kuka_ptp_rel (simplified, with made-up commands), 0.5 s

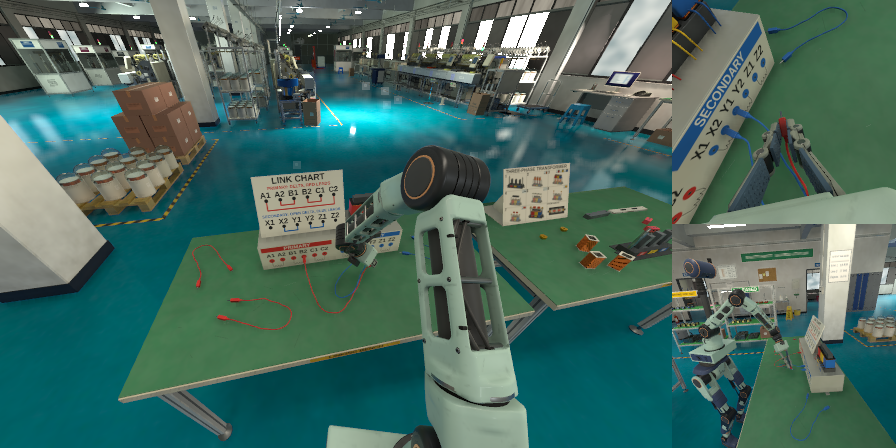R joints 0 47 24 104 94 -43 -55, 618 62 97, 45 -34 -82, -60 -80 0, 12. Torso joints 403. Base. Camera 6 143 752, 79 7 -61, 9 -100 0

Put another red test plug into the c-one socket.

PTP_REL {A1 -3.25, A2 -0.78, A3 3.93, A4 3.84, A5 -14.62, A6 10.14, A7 -8.72}
GRIP(0.0)
SET_torso({t1 -1.1})
